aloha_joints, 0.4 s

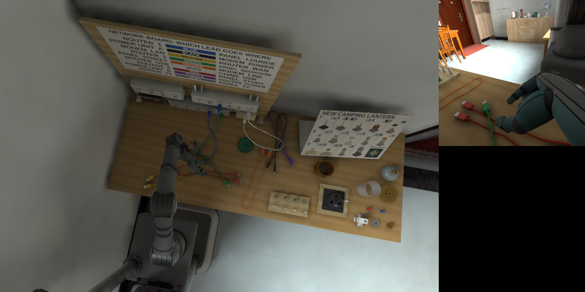R joints -3 43 6 85 142 -98 32, 441 -96 111, 11 -73 -67, -99 -11 -5, 15, tips 13 20 105, 13 59 105, 5 36 62. Torso joints 505. Base. Camera 322 -166 1356, 19 2 -98, 18 -98 1
[-0.060, 0.745, 0.097, 1.484, 2.471, -1.716, 0.553, 0.19, 0.013, 0.020, 0.105, 0.013, 0.059, 0.105, 0.005, 0.036, 0.062, 0.505, 0.000, 0.000, 0.000]

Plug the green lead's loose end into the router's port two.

[0.049, 0.932, 0.033, 1.252, 2.616, -1.858, 0.630, 0.18, 0.013, 0.021, 0.105, 0.013, 0.059, 0.105, 0.005, 0.036, 0.062, 0.505, 0.000, 0.000, 0.000]
